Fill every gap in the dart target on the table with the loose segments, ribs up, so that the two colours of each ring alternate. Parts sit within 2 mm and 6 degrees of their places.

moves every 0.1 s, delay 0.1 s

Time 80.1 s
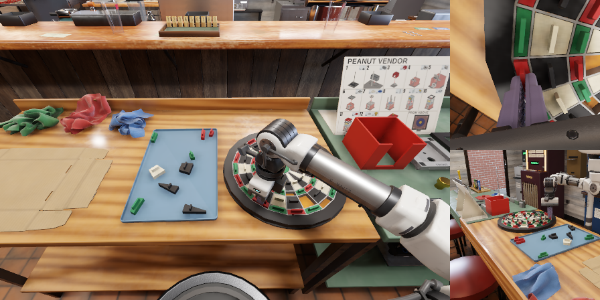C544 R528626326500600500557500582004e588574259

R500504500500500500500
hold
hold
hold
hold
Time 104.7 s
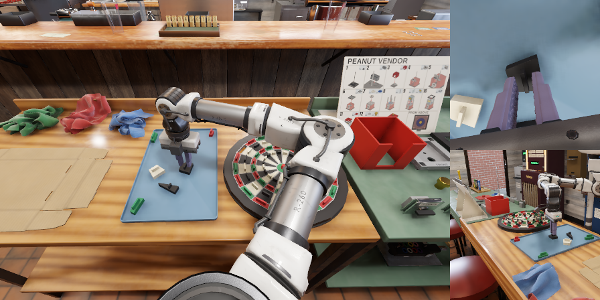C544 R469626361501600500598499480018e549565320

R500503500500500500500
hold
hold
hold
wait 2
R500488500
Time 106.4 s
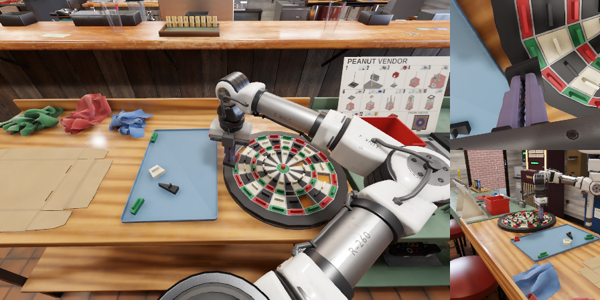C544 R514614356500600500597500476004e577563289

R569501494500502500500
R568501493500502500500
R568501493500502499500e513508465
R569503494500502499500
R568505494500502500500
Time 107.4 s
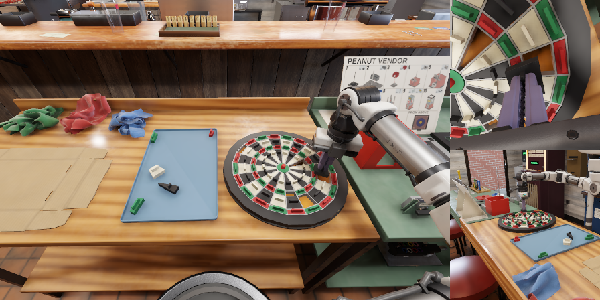C544 R581618349500600499595500470004e588569260

hold
hold
hold
hold
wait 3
R500508500500501500500
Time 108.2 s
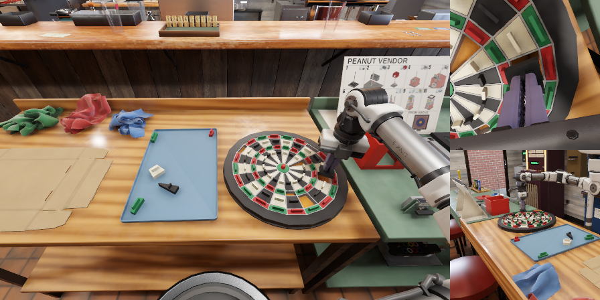C544 R583618349501600500595499470004e588569260

R501516499
R501518499
R501515500
R500511500
R500508500500500500514
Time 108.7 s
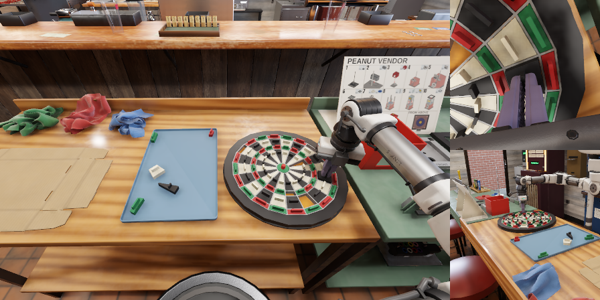C544 R583626348501600499595499469004e588573259

R500504500
hold
hold
hold
hold
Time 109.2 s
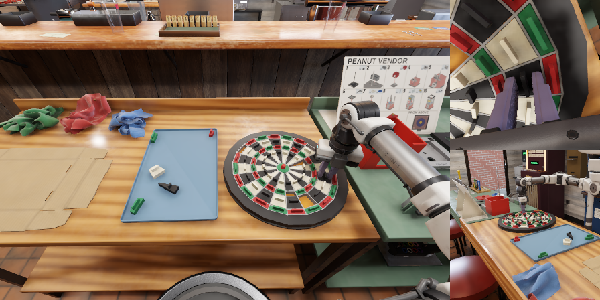C544 R583627348501600499595499469018e588574259

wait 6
R500491500
R498482501
R489479507
R477482515
R461487524500499500500
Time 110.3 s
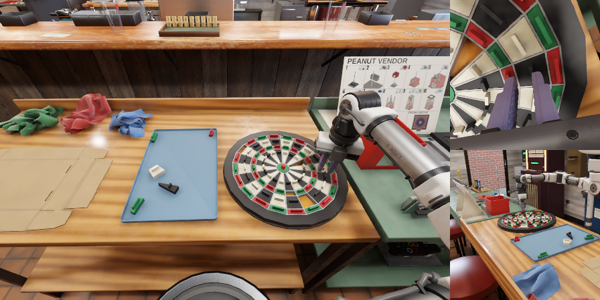C544 R580620351501600500595499469018e588570261

R449492531
R443496535500499500500e487499544
R443499536500499501500
R443501535500499501500
R443501535500499500500
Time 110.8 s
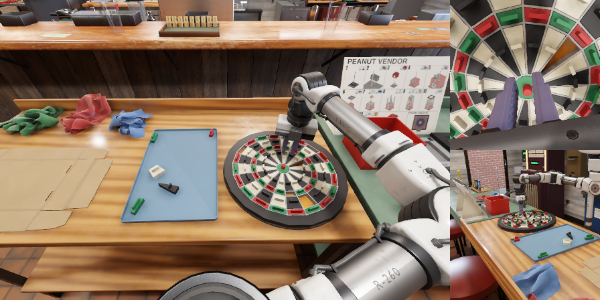C544 R553617368500600499596499471018e582568281

R443500535
R443500535501499500500
R443500535
R443501535500499500500
R443503535500498500500
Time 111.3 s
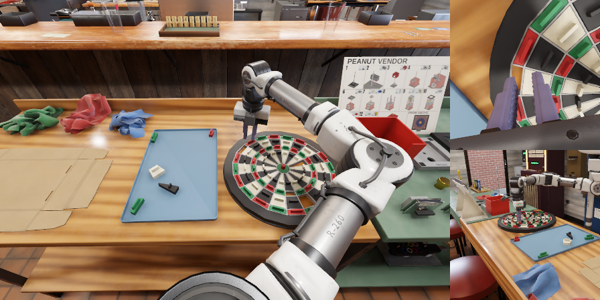C544 R522617387501600500596499472018e566567306

R443505535
R444507535
R448508532501499500500
R462507523
R478505514
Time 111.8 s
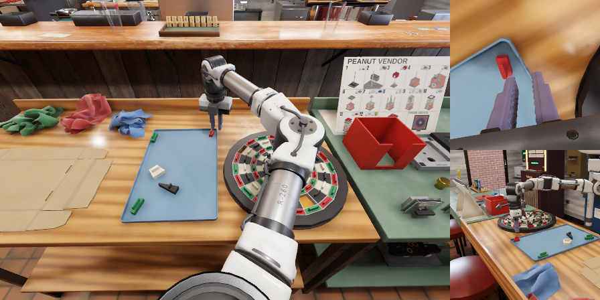C544 R491621406501600500597499475018e536568328

R492503507
R498501502
hold
hold
R501508500
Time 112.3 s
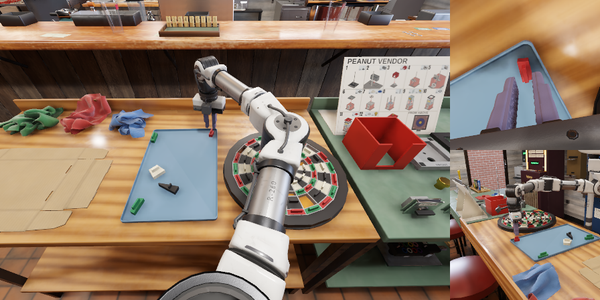C544 R489621408501600500597499475018e533569330

R501515500
R500515500
R500510501500501501482
R500506500
R500503500500500500500
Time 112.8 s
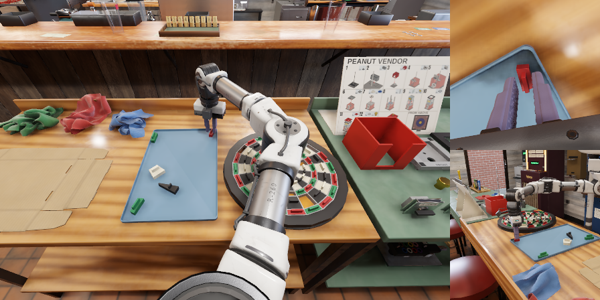C544 R489627408500600500597500474018e534572330

hold
hold
hold
hold
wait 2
R501487500
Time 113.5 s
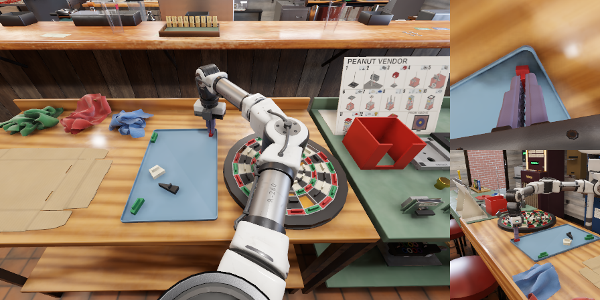C544 R489628408501600500597500474004e533572330

R502475498500498500500
R509471489500491500500
R518475478500483500500
R531482465500474500500e544495476
R539489455500468500500
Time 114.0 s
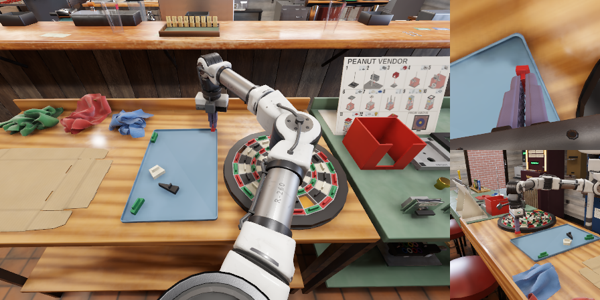C544 R493617403501600501599499487004e539566326

R544495450499465500500
R544498448499464500500
R544500448499464500500
R544501448499464500500
R544501448499464500500
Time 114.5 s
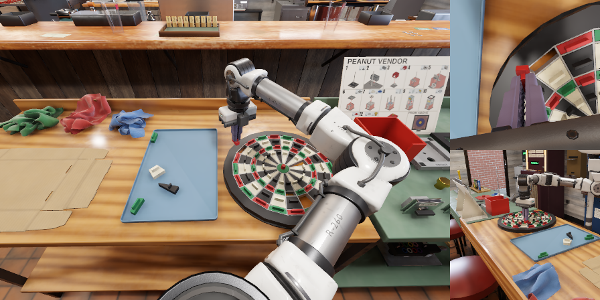C544 R517614374501600501584499554004e572568299

R545502448499464500500
R545503449499464500500e529501440
R544506449499464500500e524498437
R543508449499465500500
R540509453499467500500
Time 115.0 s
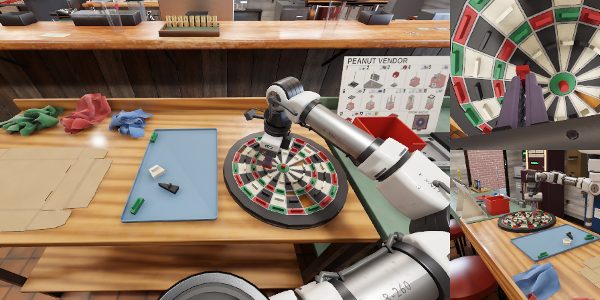C544 R538615349500600500538500592004e585569273

R530508466499474500500
R518505480500483500500
R508503491500492499500
hold
hold
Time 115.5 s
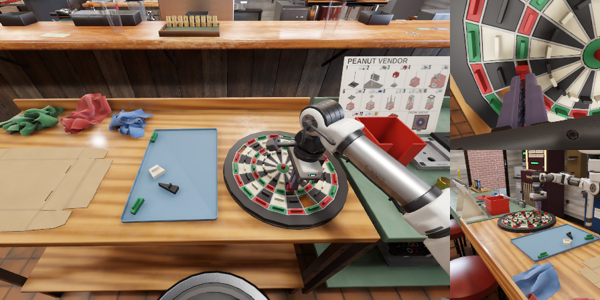C544 R552618333500600500499500600004e589574253

hold
hold
R501508500
R501516499
R501518499500500501500
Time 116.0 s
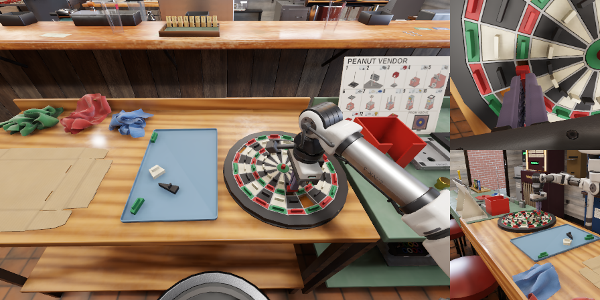C544 R552621333501600500499500600004e589574253

R500515500
R500511500
R500508500500500500514
R500504500
hold
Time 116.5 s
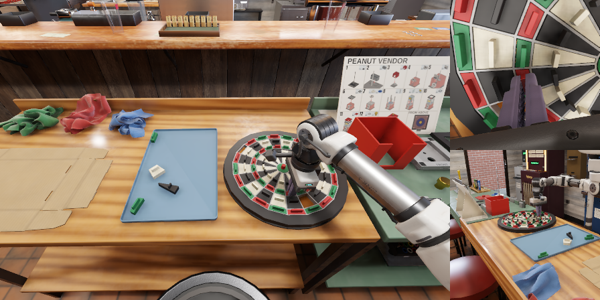C544 R552627333500600500499500600004e589578252

hold
hold
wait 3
R500491500
R498482501
R487479503500497500500
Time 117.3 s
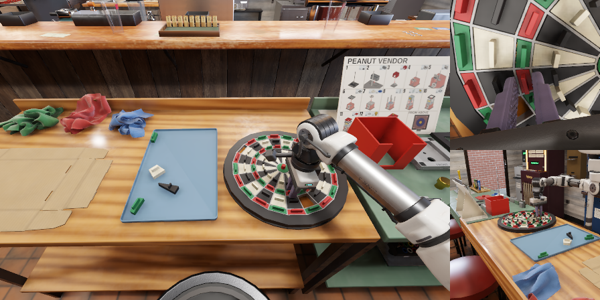C544 R552626333500600500499500600018e589578252

R473481505499494500500
R455487510499491500500
R442492513500488500500
R436497514500487500500
R435499514500487500500
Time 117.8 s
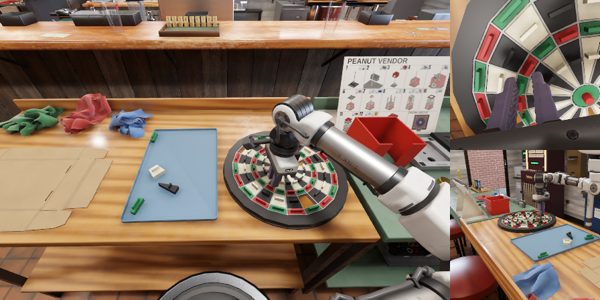C544 R531617338500600499484501599018e585570272

R435500514500487500500
R435500514501487500500
R435500514501487501500e468498555
R435500514500487501500e463499554
R435500514500487500500e458499552
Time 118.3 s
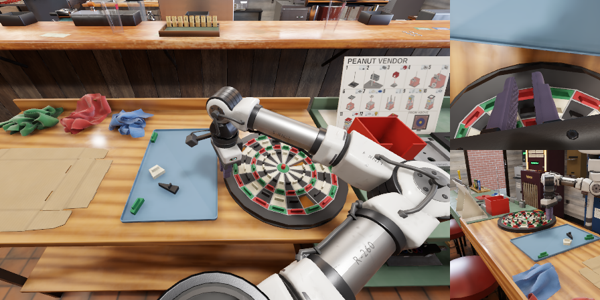C544 R499617345501600500462500593018e573568296

R435501514500488500500e454498548
R435503514500488501500
R435505514500487501500
R437507514501487500500
R441508513501488500500
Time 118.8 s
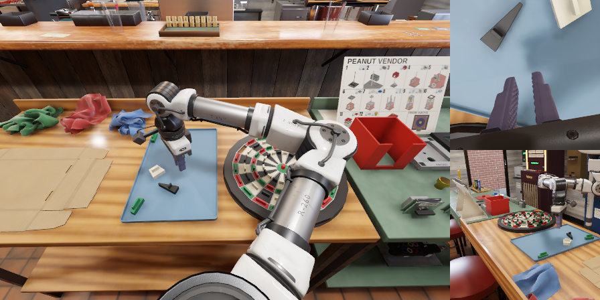C544 R460619354501600499440501580018e541567325

R457507509501491501500
R475505506500494501500
R490503504
hold
hold
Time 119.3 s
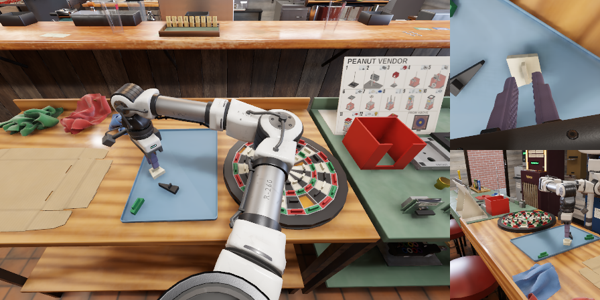C544 R444621358501600500430501572018e529568331

hold
hold
R500508500
R500515499
R500515499
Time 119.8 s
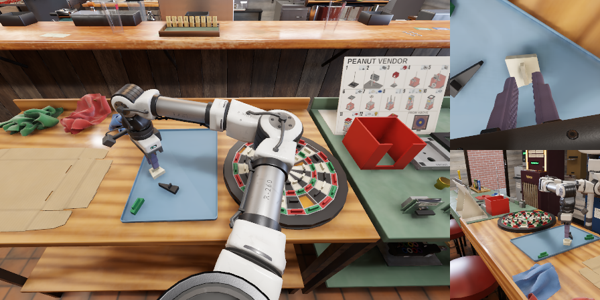C544 R444623358501600500430500572018e529569331

R500509500501499500482
R500505500
R500503500500500500500
hold
hold
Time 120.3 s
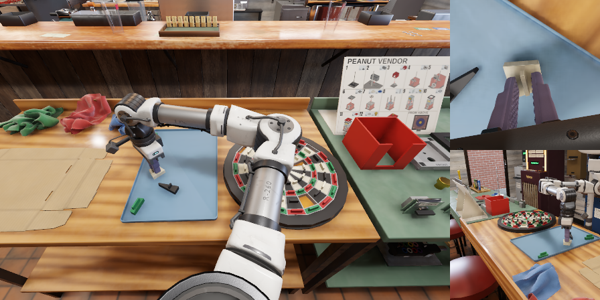C544 R444628358501600501430500571009e530571331

hold
hold
hold
R501487500
R503475499
R513471497500502500500
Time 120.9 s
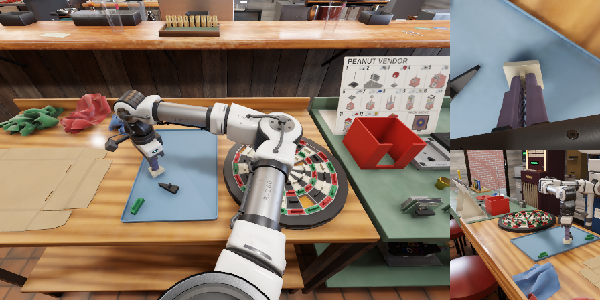C544 R445622357501600501430500572004e530568331

R526474494500503500500
R543482490500505500500
R556490486500506500500
R563495485500507500500e555504466
R564499484499507500500
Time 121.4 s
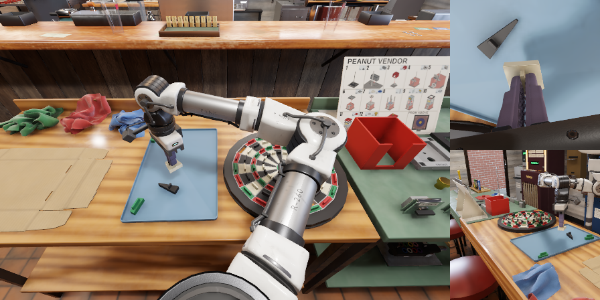C544 R468614352500600501437499578004e552565319

R563501484499507499500
R563501485499507499500
R563500485499507500500
R563500485500507500500
R563500485500506499500e533501444
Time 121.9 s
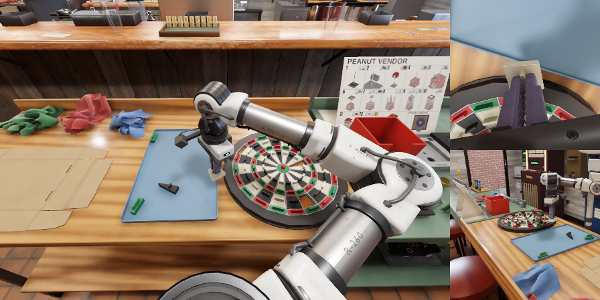C544 R499614344500600500447500585004e572568299

R562500484499506499500e527490441
R562500484499507500500e522491440
R563501485500507500500
R563503485500507500500
R563506485500507499500
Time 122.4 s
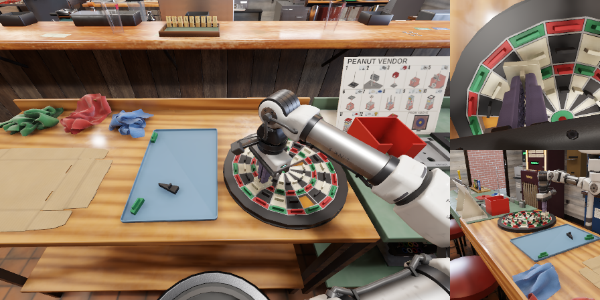C544 R536614334500600500459500591004e587569261

R561508485500506499500
R557508486500506499500
R542507490499505500500
R525505494499503500500
R510503498500501499500
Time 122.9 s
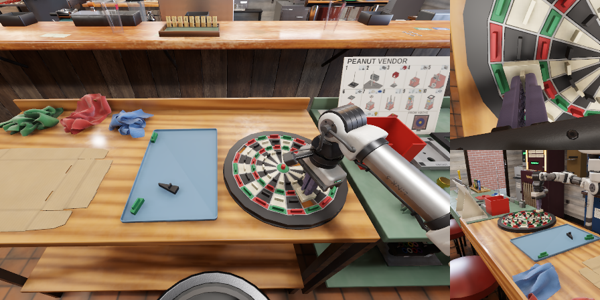C544 R561618327500600499468501595004e589573243

hold
hold
hold
hold
R501507500
R502515499500501500500
